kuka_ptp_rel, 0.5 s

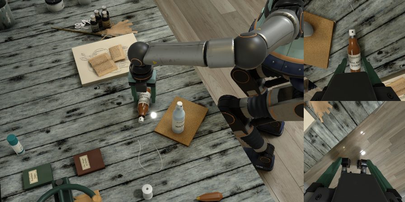R joints 115 2 -94 68 -65 97 -113, 446 29 924, 0 0 -100, 0 -100 0, 80. L joints -23 112 4 81 120 -73 101, 391 533 784, 3 -10 -99, 94 34 -1, 48. Torso joints 160. Camera 59 1125 1633, 28 -55 -79, -90 -43 -2

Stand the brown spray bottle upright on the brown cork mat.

R: PTP_REL {A1 0.03, A2 0.00, A3 0.01, A4 0.05, A5 0.00, A6 0.00, A7 0.05}
L: PTP_REL {A1 -4.79, A2 -9.28, A3 6.60, A4 -13.46, A5 12.81, A6 -6.75, A7 -16.17}
